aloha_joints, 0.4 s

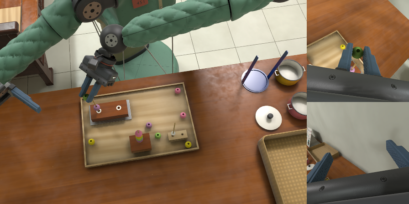R joints 4 73 51 118 -84 60 -5, 561 -607 489, 93 37 -7, 38 -92 14, 110. L joints 117 -2 -93 116 -118 44 71, 434 -437 215, 24 -75 -61, -95 -30 0, 22. Torso joints 469. Camera 885 -469 1048, -34 22 -91, 56 83 -1
[2.037, -0.042, -1.618, 2.028, -2.060, 0.769, 1.232, 0.20, 0.062, 1.279, 0.898, 2.065, -1.464, 1.046, -0.088, 1.00, 0.469]

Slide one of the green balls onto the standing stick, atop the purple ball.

[2.032, -0.029, -1.614, 2.058, -2.077, 0.783, 1.250, 0.18, 0.062, 1.279, 0.898, 2.066, -1.464, 1.047, -0.087, 1.00, 0.469]
